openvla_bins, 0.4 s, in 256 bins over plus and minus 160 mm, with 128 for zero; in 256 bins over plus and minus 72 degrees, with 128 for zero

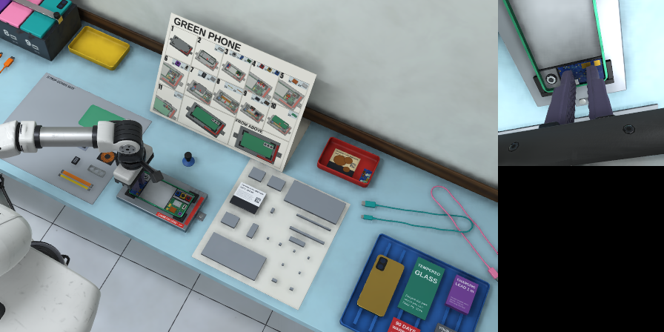R -290 45 1802, -3 51 86, -46 76 -46, 14. Base. Camera 1627, 4 -50 -86

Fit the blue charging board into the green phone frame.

127 131 126 128 128 128 0 128 128 128
